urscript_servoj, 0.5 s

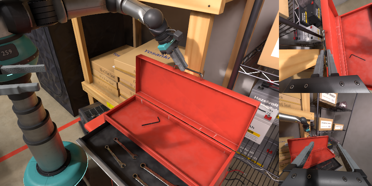R joints 15 14 -1 140 -114 71 -17, 383 -8 1144, 53 84 -7, 85 -53 2, 80. L joints 100 77 -104 91 -118 68 16, 476 503 1003, 42 38 -83, -1 -91 -42, 10. Torso joints 259. Camera 828 -111 1376, -57 57 -59, 72 70 -1
servoj([0.2611, 0.2414, -0.0140, 2.4408, -1.9926, 1.2347, -0.3011]) # right
rq_move(0) # right
servoj([1.7489, 1.3364, -1.8161, 1.5961, -2.0633, 1.1943, 0.2727]) # left
rq_move(224) # left
set_torso([0.259])

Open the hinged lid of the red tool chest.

servoj([0.2599, 0.2419, -0.0125, 2.4404, -1.9907, 1.2340, -0.3026]) # right
servoj([1.7438, 1.3389, -1.8107, 1.5766, -2.0608, 1.1742, 0.2532]) # left
rq_move(255) # left
